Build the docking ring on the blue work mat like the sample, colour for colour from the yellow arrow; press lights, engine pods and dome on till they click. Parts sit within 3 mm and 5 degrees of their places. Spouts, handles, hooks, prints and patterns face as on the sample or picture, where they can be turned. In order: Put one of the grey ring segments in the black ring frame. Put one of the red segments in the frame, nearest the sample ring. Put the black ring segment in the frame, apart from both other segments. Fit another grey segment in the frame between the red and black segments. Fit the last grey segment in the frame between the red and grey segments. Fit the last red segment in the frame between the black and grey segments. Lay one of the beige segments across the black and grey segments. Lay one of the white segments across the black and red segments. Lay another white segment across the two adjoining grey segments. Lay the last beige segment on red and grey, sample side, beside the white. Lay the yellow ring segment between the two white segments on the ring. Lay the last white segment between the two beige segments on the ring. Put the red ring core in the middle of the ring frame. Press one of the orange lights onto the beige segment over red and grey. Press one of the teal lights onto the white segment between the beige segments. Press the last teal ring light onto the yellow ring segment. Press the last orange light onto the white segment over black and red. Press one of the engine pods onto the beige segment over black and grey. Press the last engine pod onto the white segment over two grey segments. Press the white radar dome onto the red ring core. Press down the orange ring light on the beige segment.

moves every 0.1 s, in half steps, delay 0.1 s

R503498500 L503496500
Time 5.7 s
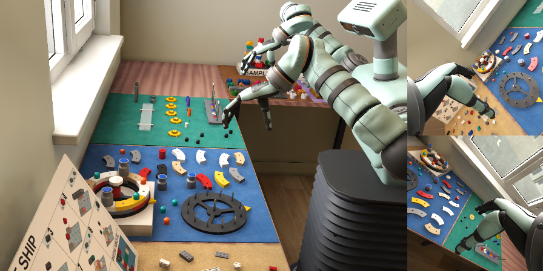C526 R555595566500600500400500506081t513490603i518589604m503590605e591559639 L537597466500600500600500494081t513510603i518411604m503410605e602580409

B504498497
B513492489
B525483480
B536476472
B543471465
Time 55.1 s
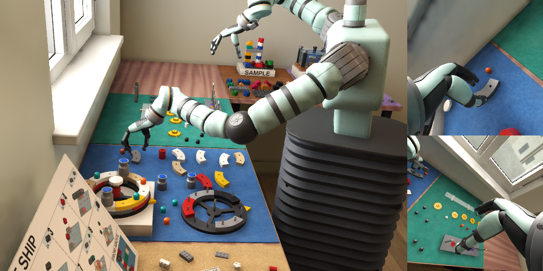C526 R531595618500600500404500527081t513490603i518589604m503590605e585544680 L461660549500600500598500521035t512484604i518437605m504437605e539615501

R503498500e496516501 Le490524497
R502500499e496512501 L503498500
Re496510501
hold
hold
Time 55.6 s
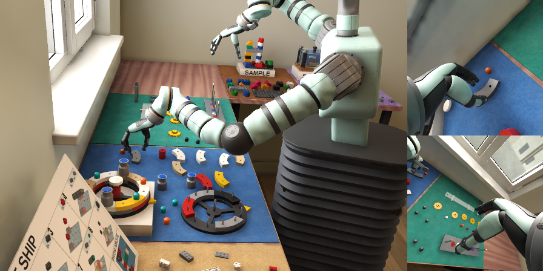C526 R531595618500600500404500526081t513490603i518589604m503590605e585547681 L461660549500600500598500521035t512484604i518437605m504437605e537622500

hold
hold
R502498499 L502512499
L502526499t500497500i500502500m500502500
L502530499t500495500i500504500m500504500
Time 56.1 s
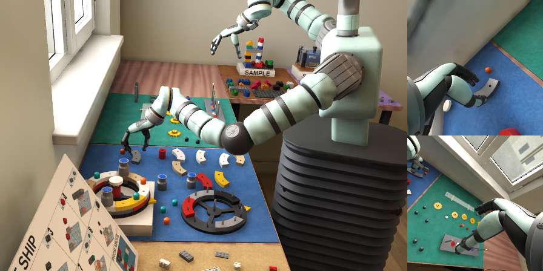C526 R531595618500600500404500527081t513490603i518589604m503590605e584547681 L461662549500600500598500521035t512484604i518437605m504437605e537622500

L502524499
L504512499t500496500i500504500m500504500
Lt500497500i500503500m500504500
L502498499t500497500i500503500m500504500
Lt500502500i500504500m500499500
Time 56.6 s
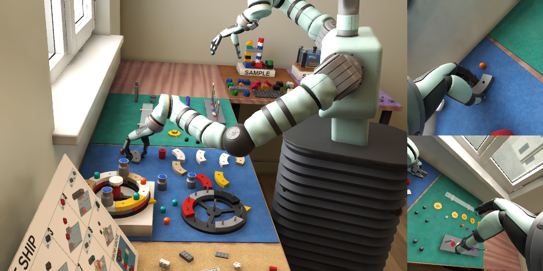C526 R531595618500600500404500527081t513490603i518589604m503590605e584547681 L461667549500600500598500521025t513479604i518442605m504442605e538623501

Lt500498500i500501500m499500500
Lt501491498i500503499m500502499
Lt502484496i500506498m500505499
Lt502484496i500508498
L503484498t501485496i500509498m500506499
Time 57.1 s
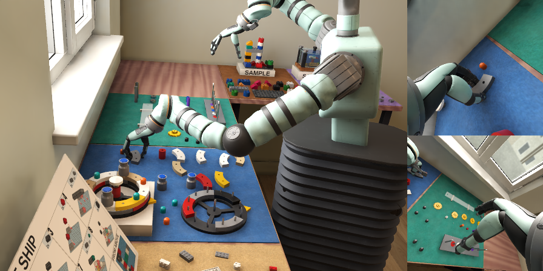C526 R531595618500600500404500527081t513490603i518589604m503590605e584547681 L461667549500600500598500521022t513478604i518443605m503443605e538623501

L503462498500502500500m500507498
L509446491500508500500
L516440481500516500500
L521448468500524500500
L527468458500532500500
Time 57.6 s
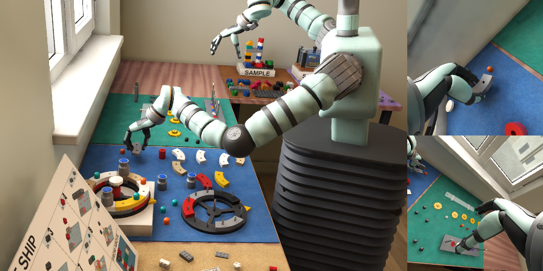C526 R531595618500600500404500526081t513490603i518589604m503590605e584547681 L463657546500600500599500515022t513477604i518444605m503443605e538622496

L530486453499536498500
L532494452500536497500
L532498452502538499500e526482427
L532498452500538500500
L532498449500538500500
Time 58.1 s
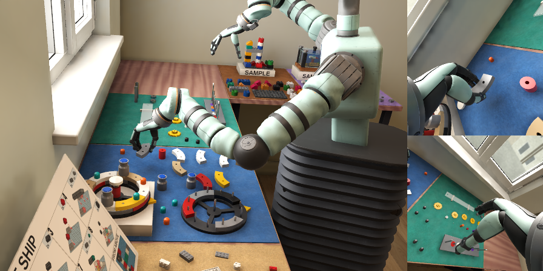C526 R531595618500600500404500526081t513490603i518589604m503590605e584547681 L471653534500600500598500481022t513477604i518444605m503443605e545619476

L532498449502538499500
L532498452502536499500
L530496453500536500500
L530498453499538498500
L532498452499538498500
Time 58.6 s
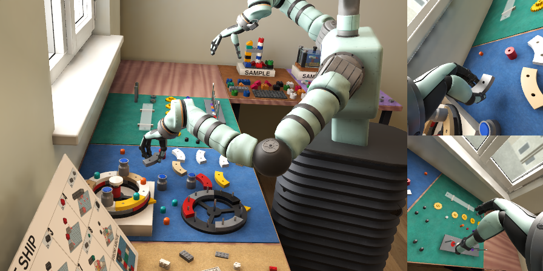C526 R531595618500600500404500526081t513490603i518589604m503590605e584547681 L479653521499600500585500448022t513477604i518444605m503443605e554613459

L532496452500536500500
L533496454500536500500
L532498452499538498500
L530498453499538498500
L532498455500538500500e521498488
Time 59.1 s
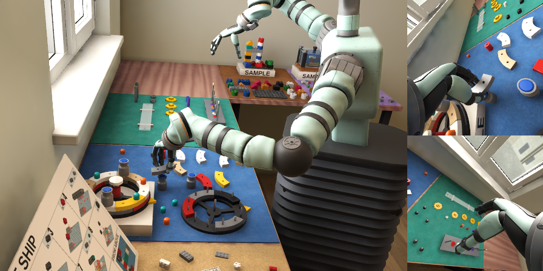C526 R531595618500600500404500526081t513490603i518589604m503590605e584547681 L488653507500600500561500421022t513477604i518444605m503443605e562606449

L532496452500538500500
L533496454500538500500
L533498454499538498500
L533498454499538498500
L533496454499538498500
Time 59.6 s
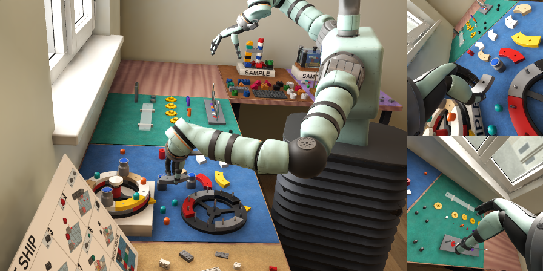C526 R531595618500600500404500526081t513490603i518589604m503590605e584547681 L496653494500600500529500404022t513477604i518444605m503443605e568604445

L533496454497538500500
L530498453498538501500
L532498452499538498500
L533496454499538498500
L533496454499536498500
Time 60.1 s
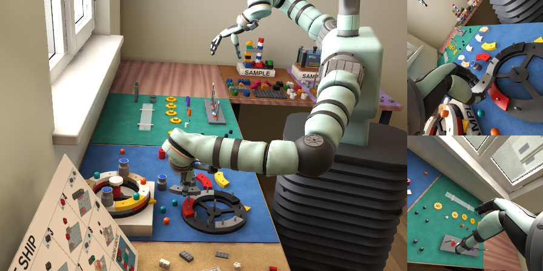C526 R531595618500600500404500526081t513490603i518589604m503590605e584547681 L504653481500600500493500400022t513477604i518444605m503443605e571601443

L533498454499536498500
L532498455497538500500
L530498456497536500500
L526504464499528498500
L518514477499520498500
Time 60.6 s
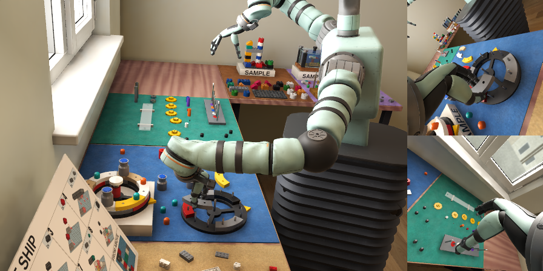C526 R531595618500600500404500526081t513490603i518589604m503590605e584547681 L513653468500600500459500409022t513477604i518444605m503443605e571597442

L512514489497512500500
L506506495
hold
L503496500500500500500
hold
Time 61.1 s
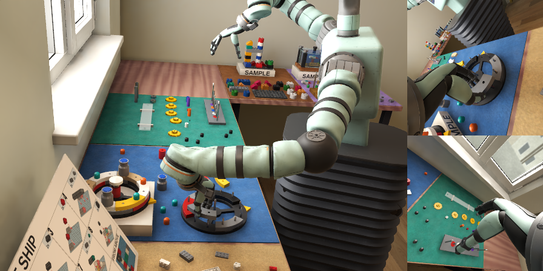C526 R531595618500600500404500527081t513490603i518589604m503590605e584547681 L515656464500600500450500413022t513477604i518444605m503443605e571598442

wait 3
L502496503
hold
L502498503503500500500
L502500503
L502500503
L503500500
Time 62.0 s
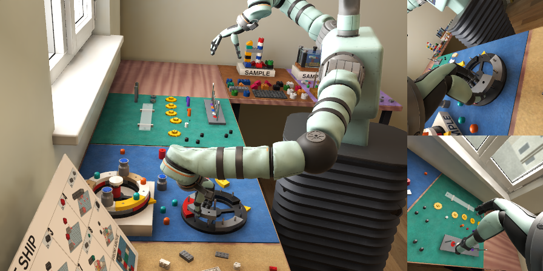C526 R531595618500600500404500527081t513490603i518589604m503590605e584547681 L515657464500600501450501413022t513477604i518444605m503443605e571599442

L503500500
L503502500
L501504502
L501504502
hold
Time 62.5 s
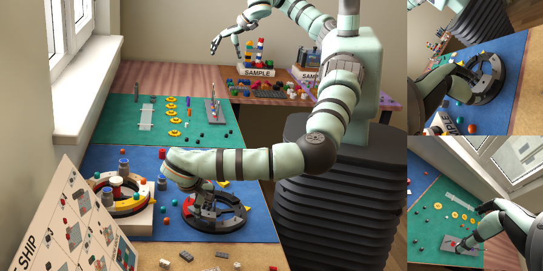C526 R531595618500600500404500527081t513490603i518589604m503590605e584547681 L515658464500600501450501413022t513477604i518444605m503443605e571600443

hold
L504496502
hold
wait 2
Lt500486496i499509497m501507497
L502496503
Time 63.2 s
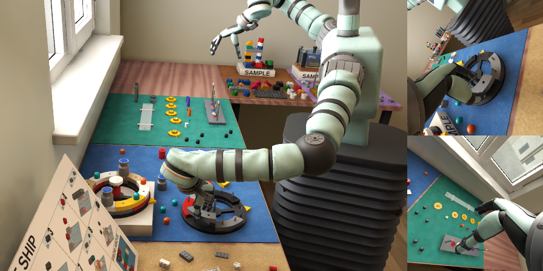C526 R531595618500600500404500527081t513490603i518589604m503590605e584547681 L515659464500600501450501413022t513477604i518444605m503443605e571600443

hold
L502496503
hold
hold
L503500500500502500500
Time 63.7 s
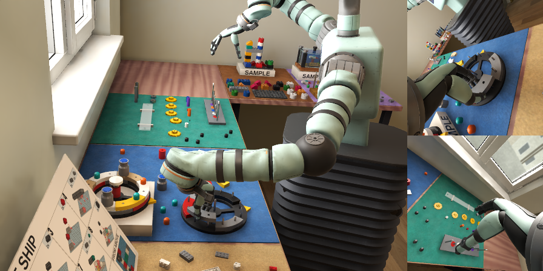C526 R531595618500600500404500526081t513490603i518589604m503590605e584547681 L515659464500600501450501413021t513478604i517444605m504444605e571600443

L503504500
L501504502
L503504500
L503504500
L501504502
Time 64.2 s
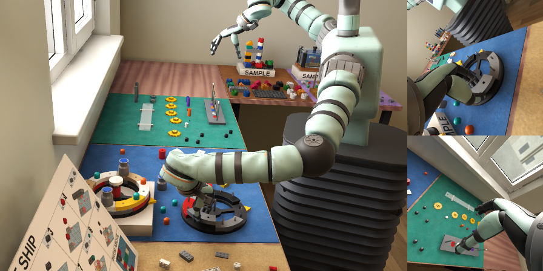C526 R531595618500600500404500527081t513490603i518589604m503590605e584547681 L515661464500600501449501414021t513478604i517444605m504444605e571601443

hold
hold
hold
L504510502
L504522502498498501500t500488497i500506499m500504499
L503518500t500496499i500502499m500501499
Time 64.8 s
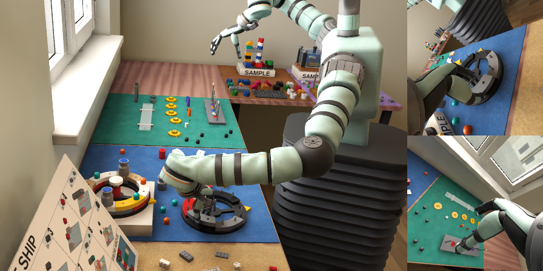C526 R531595618500600500404500527081t513490603i518589604m503590605e584547681 L515663464500600501449501414021t513478604i517445605m504444605e571603444

Lt500501500i500499500m500499500
Li500499500m500499500
Lt500502500i500498500m500498500
Lt500502500i500498500m500498500
L501494502t500505500i500495500m500496500
L502476503m500496500
L503456508500502500500t500503500
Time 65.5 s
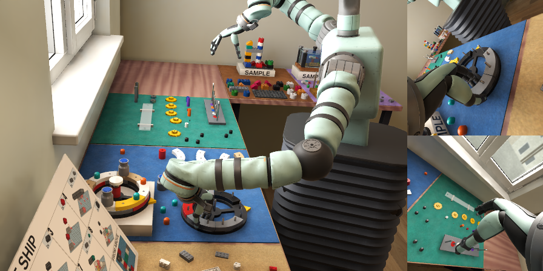C526 R531595618500600500404500527081t513490603i518589604m503590605e584547681 L515665464500600500450500413029t513482604i517441605m504440605e571604444

L503444525500504500500
L504444546500508500500i500499500
L503458569500512500500
L503474586500514500500
L504486594502516499500
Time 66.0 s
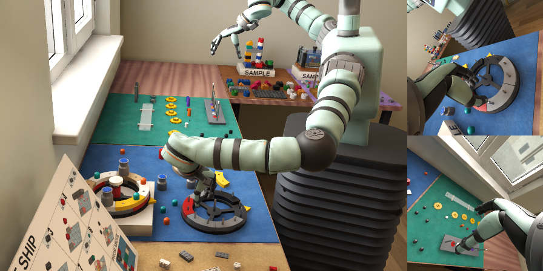C526 R531595618500600500404500527081t513490603i518589604m503590605e584547681 L515653474500600500445500417035t512485604i517437605m504437605e570598442

L504494598502518499500
L503496599501518502500
L504496601501518502500
L504498601502518499500e454536546
L503500596502516499500e454538553
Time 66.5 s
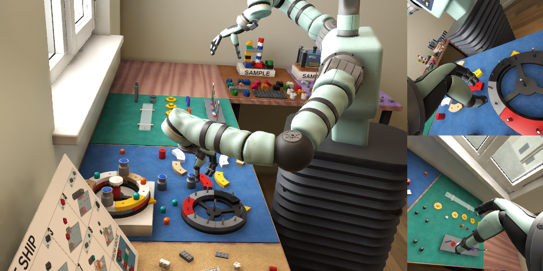C526 R531595618500600500404500527081t513490603i518589604m503590605e584547681 L516652501500600499432500427035t512485604i517437605m504437605e560603450

L503514586501514502500
L503528569501512502500
L503534542503508500500
L503530518
L504518505500500500500
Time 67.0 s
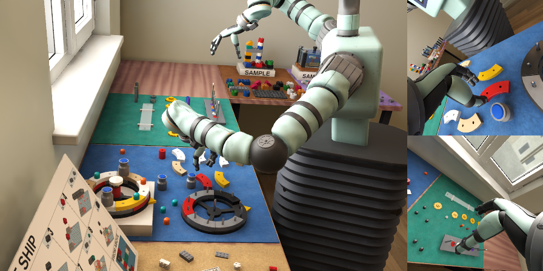C526 R531595618500600500404500527081t513490603i518589604m503590605e584547681 L516658522500600500423500436035t512485604i517437605m504437605e551613462

L503506500
hold
hold
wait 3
L502498499
hold
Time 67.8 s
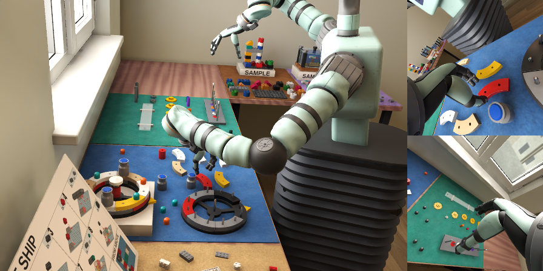C526 R531595618500600500404500527081t513490603i518589604m503590605e584547681 L516661522500600500423500436035t512485604i517437605m504437605e551614463

hold
hold
L502510499
L502522499t500497500i500502500m500502500
L503524500t500495500i500504500m500504500
L503520500
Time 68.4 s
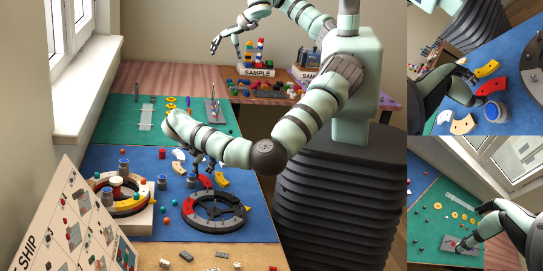C526 R531595618500600500404500527081t513490603i518589604m503590605e584547681 L516664522500600500423500436034t513484604i517437605m504438605e552616464

L503510500t500496500i500503500m500504500
Lt500496500i500503500m500504500
L503498500i500503500m500504500
Lt500496500i500503500m500504500
Lt500501500i500503500m500499500
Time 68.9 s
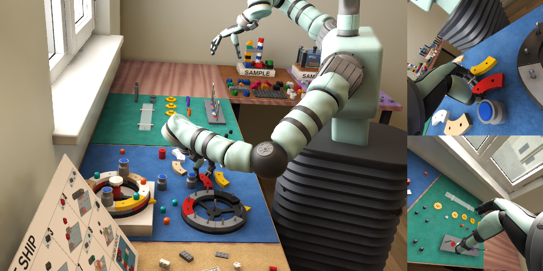C526 R531595618500600500404500527081t513490603i518589604m503590605e584547681 L516667522500600500423500436023t513479604i517442605m504443605e553618465

Lt500496499i500501500m500501500
L501494502t501489497i500504499m500503499
L503474500t501483495i500507498m500505498
L507452493500502500500i500509497m500505498
L518442477500508500500t501485496i500510497m500506498
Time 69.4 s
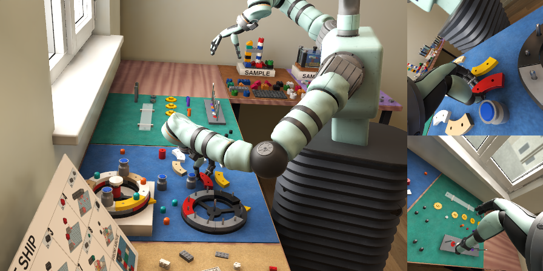C526 R531595618500600500404500527081t513490603i518589604m503590605e584547681 L516665522500600500423500437021t513477604i518443605m504444605e552617464

L529444459500514500500
L544460438500520500500
L557478422500526500500e543466447
L563490413499528498500e551468448
L564496411499530498500
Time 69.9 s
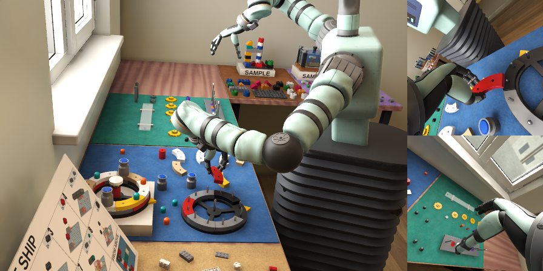C526 R531595618500600500404500526081t513490603i518589604m503590605e584547681 L525653508499600500414500449020t513477604i518444605m503444605e559605452

L563498413499530498500
L557502419499528498500
L542510442499520498500
L527516466499512498500
L514510482
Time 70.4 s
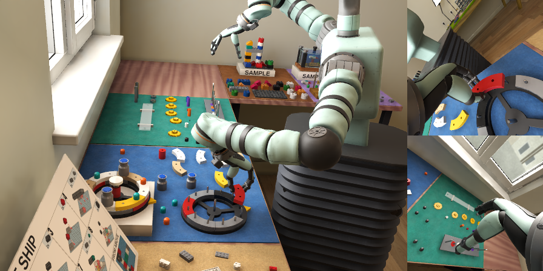C526 R531595618500600500404500527081t513490603i518589604m503590605e584547681 L540654487500600501404500472020t513477604i518444605m503444605e573596440

L506502495
hold
L503498500
hold
hold
hold
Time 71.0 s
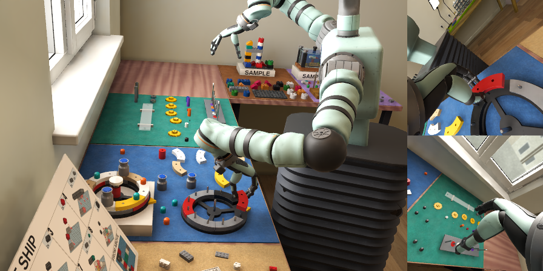C526 R531595618500600500404500526081t513490603i518589604m503590605e584547681 L542656484500600500404500474020t513477604i518444605m503444605e575596440

L503498500498502501500
L503502500
L501504502500502503500
L501504502
L503504500
L503504500
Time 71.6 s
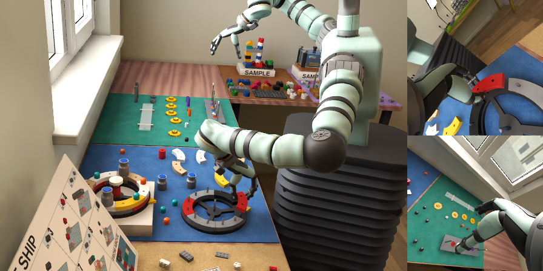C526 R531595618500600500404500527081t513490603i518589604m503590605e584547681 L542658484499600499403499475020t513477604i518444605m503444605e575597440

hold
hold
hold
L503502500
L503506500
L501506502
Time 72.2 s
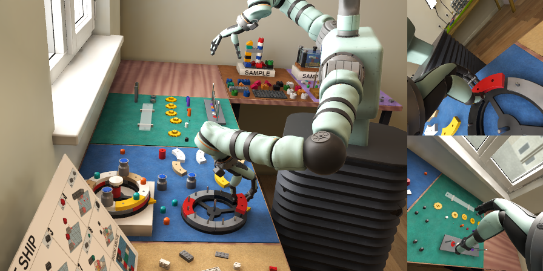C526 R531595618500600500404500527081t513490603i518589604m503590605e584547681 L542659484499600500403499475020t513476604i518444605m503444605e575598440

L501504502
L503504500
L503504500
hold
hold
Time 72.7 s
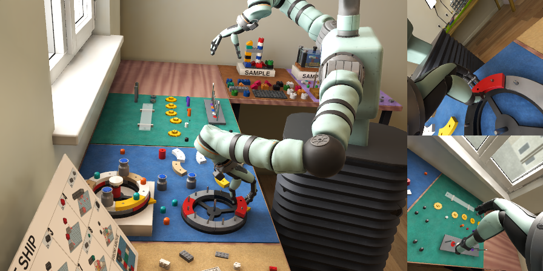C526 R531595618500600500404500527081t513490603i518589604m503590605e584547681 L542661484499600500403499475020t513476604i518444605m503444605e575600441

hold
L501510502498498501500e502520506
L501522502t501489497i499507498m500505499
L503518500t500496499i500502499m500502499
L503506500500500500500t500501500i500499500m500499500
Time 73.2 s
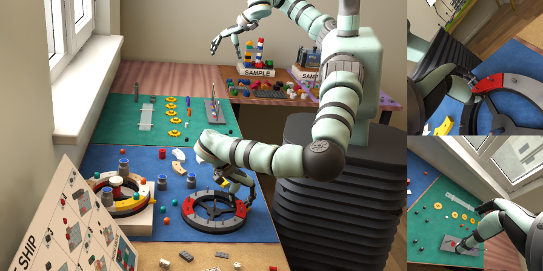C526 R531595618500600500404500526081t513490603i518589604m503590605e584547681 L542665484499600499403498474021t513477604i518444605m503444605e576604442

Lt500501500i500499500
Lt500501500i500498500m500498500
Lt500502500i500497500m500497500
L501494502t500506500i500495500m500494500
L502474503m500494500
L504454509m500497500
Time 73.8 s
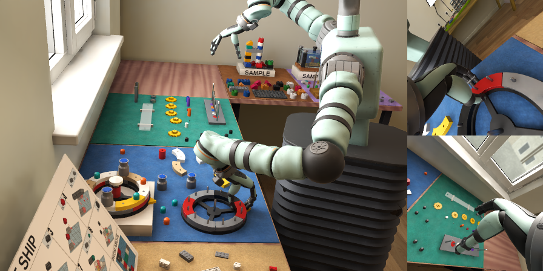C526 R531595618500600500404500527081t513490603i518589604m503590605e584547681 L542665485499600499403499474028t513481604i518440605m503440605e576604442

L506444528500502500500
L506444550502504499500
L508458573502506499500
L510476589502508499500
L510488599502508499500e441544548
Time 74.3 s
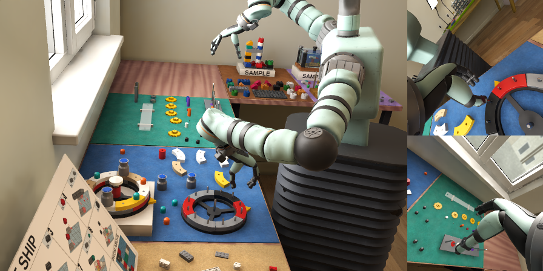C526 R531595618500600500404500527081t513490603i518589604m503590605e584547681 L543653495499600499403499477035t512484604i518437605m503437605e569597442

L511494603500508500500e439552556
L512496605502508499500e436548566
L512498605502510499500e438546572
L512498605502510499500e440542581
L512498605502508499500e445538584
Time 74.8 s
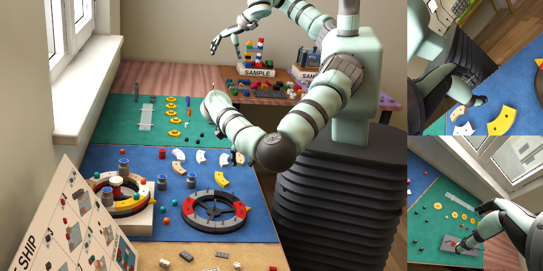C526 R531595618500600500404500527081t513490603i518589604m503590605e584547681 L545652523500600499401500486035t512485604i518437605m503437605e553609458

L512498602503508500500e450534591
L512500602503508500500e458530595
L510514592502506499500e473532589
L510528575502506499500e491536576
L507536547
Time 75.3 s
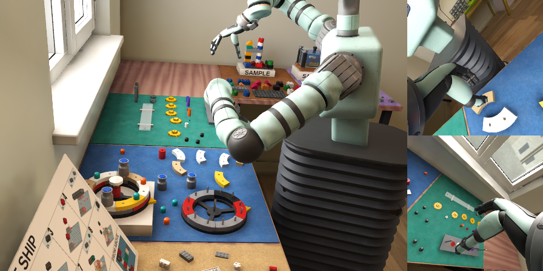C526 R531595618500600500404500527081t513490603i518589604m503590605e584547681 L548653551501600499400501494035t512485604i518437605m503437605e540618483

L504534519
L504520505501500502500
L503508500
hold
hold
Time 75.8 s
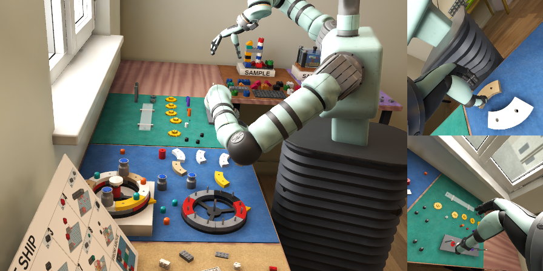C526 R531595618500600500404500526081t513490603i518589604m503590605e584547681 L549661557501600500400500496035t512485604i518437605m503437605e541624490

hold
L500510500
L500524500t500497500i500502500m500502500
L502526499t500494500i500504500m500505500
L502522499501500502500
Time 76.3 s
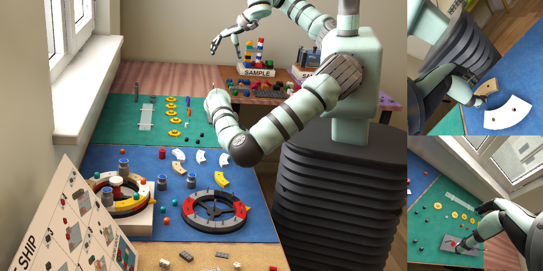C526 R531595618500600500404500527081t513490603i518589604m503590605e584547681 L549665557501600500400501496033t513483604i518438605m503438605e543625490

L502512499t500496500i500503500m500505500
Lt500496500i500503500m500505500
hold
Lt500501500i500503501m500499500
Li500503501m500499500
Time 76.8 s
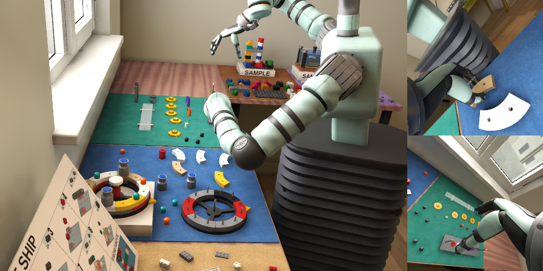C526 R531595618500600500404500527081t513490603i518589604m503590605e584547681 L549667557500600500400500496023t513478605i518443605m503444605e544627490

Lt500498500i500499500m500501500
L502496499t501491498i500502499m500504499
L500482493500494500500t501485496i499506497m500505498
L495470484500488500500t501483495i499510497m500506498
L488474469500478500500t501485496
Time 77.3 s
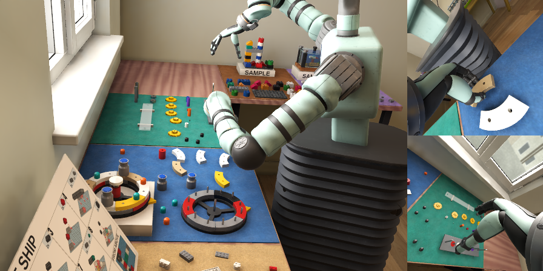C526 R531595618500600500404500526081t513490603i518589604m503590605e584547681 L548665556500600500400500492020t513477604i518443605m503444605e544626489

L483484456500468500500e523496446
L481488450500464500500m501506498
L481490450500464500500
L482490451500462500500
L482490451500462500500
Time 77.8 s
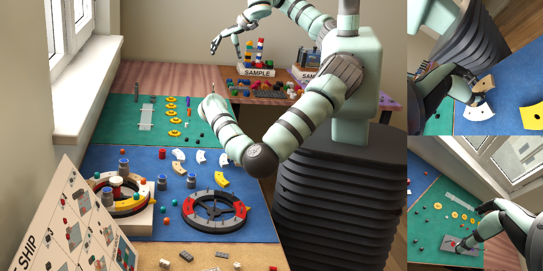C526 R531595618500600500404500526081t513490603i518589604m503590605e584547681 L543661544500600501408500462020t513476604i517444605m504444605e550624474

L481490450500464500500
L482488451500464500500e538490453
L482488451498462501500e538490457
L482490451498464501500e538486460
L482490451500464500500e539484462
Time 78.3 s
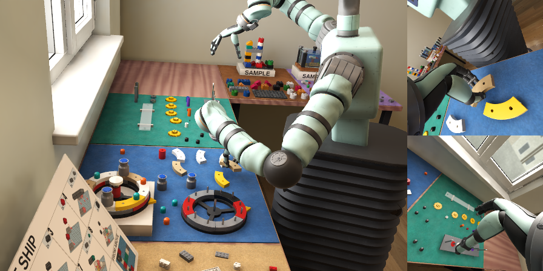C526 R531595618500600500404500526081t513490603i518589604m503590605e584547681 L537659530499600500427500431020t513476604i517444605m504444605e561620460

L482490451500462500500e539484465
L482490451500462500500e538486467
L482488451500464500500e538486470
L482488451498464501500e537484473
L482490451498464501500e535486477
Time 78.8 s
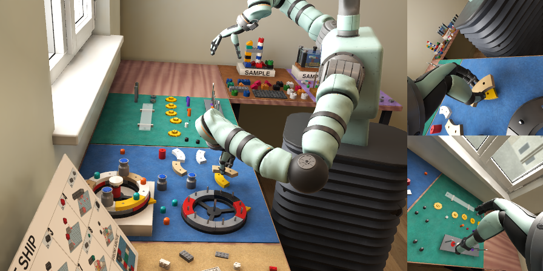C526 R531595618500600500404500526081t513490603i518589604m503590605e584547681 L532656516500600501456500410020t513476604i517444605m504444605e572616449

L482490451500464500500e536486479
L482488451500464500500e533488481
L483490453498464501500e533490484
L484494457498466501500e529494489
L489502468500476500500e521500495
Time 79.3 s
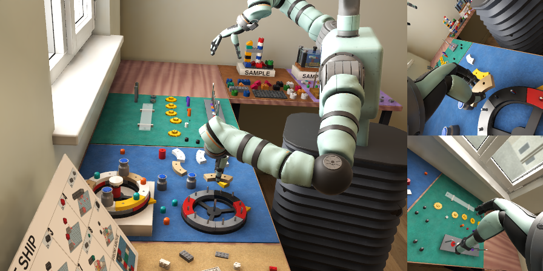C526 R531595618500600500404500526081t513490603i518589604m503590605e584547681 L526654503499600500490500401020t513476604i517444605m504444605e583612443

L496510481500486500500e511508502
L500508493
L500502500498498501500
hold
hold
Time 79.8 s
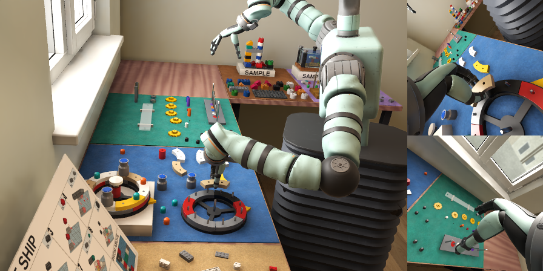C526 R531595618500600500404500527081t513490603i518589604m503590605e584547681 L524656499499600500500500400020t513476604i517444605m504444605e587613443

hold
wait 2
L502498499500506500500
L500500497501512502500
L502502499
hold
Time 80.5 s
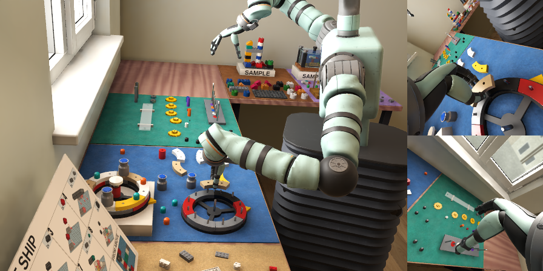C526 R531595618500600500404500527081t513490603i518589604m503590605e584547681 L524657498499600500494500400020t513476604i517444605m504444605e586613443

L503500500
L503502500
L503504500
L501504502
L501502502
